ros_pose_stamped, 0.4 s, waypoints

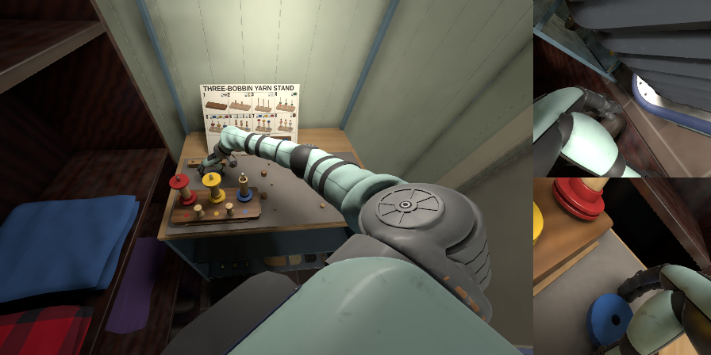R 598 -166 850, 0 0 -100, 50 86 0, 70, tips 13 -2 105, 20 80 105, 6 80 105. L 40 247 466, -25 13 -96, -85 44 28, 81, tips 13 10 103, 18 -89 104, 3 -90 105. Base. Head -36 48. Camera 87 -46 1436, 50 -39 -77, -58 -81 4
right_pose: {position: {x: 0.5983, y: -0.1660, z: 0.8501}, orientation: {x: -0.261, y: -0.965, z: 0.000, w: 0.001}}
right_gripper: {position: 0.0700}
right_thumb: {thumb_x: 0.0126, thumb_y: -0.0022, thumb_z: 0.1045}
right_index: {index_x: 0.0204, index_y: 0.0805, index_z: 0.1053}
right_middle: {middle_x: 0.0057, middle_y: 0.0803, middle_z: 0.1054}
left_pose: {position: {x: 0.0398, y: 0.2467, z: 0.4664}, orientation: {x: 0.514, y: -0.846, z: -0.122, w: 0.075}}
left_gripper: {position: 0.0806}
left_thumb: {thumb_x: 0.0127, thumb_y: 0.0104, thumb_z: 0.1033}
left_index: {index_x: 0.0178, index_y: -0.0890, index_z: 0.1043}
left_middle: {middle_x: 0.0034, middle_y: -0.0895, middle_z: 0.1052}
base: {forward: 0.0000, left: 0.0000, turn_left: 0.000}
head: {pan: -0.621, tilt: 0.836}

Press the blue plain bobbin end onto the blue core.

right_pose: {position: {x: 0.5984, y: -0.1658, z: 0.8502}, orientation: {x: -0.261, y: -0.965, z: 0.000, w: 0.000}}
right_gripper: {position: 0.0602}
right_thumb: {thumb_x: 0.0126, thumb_y: 0.0028, thumb_z: 0.1045}
right_index: {index_x: 0.0204, index_y: 0.0755, index_z: 0.1053}
right_middle: {middle_x: 0.0057, middle_y: 0.0753, middle_z: 0.1054}
left_pose: {position: {x: 0.0395, y: 0.2465, z: 0.4664}, orientation: {x: 0.514, y: -0.846, z: -0.122, w: 0.075}}
left_thumb: {thumb_x: 0.0127, thumb_y: 0.0103, thumb_z: 0.1033}
base: {forward: -0.0002, left: -0.0001, turn_left: 0.000}
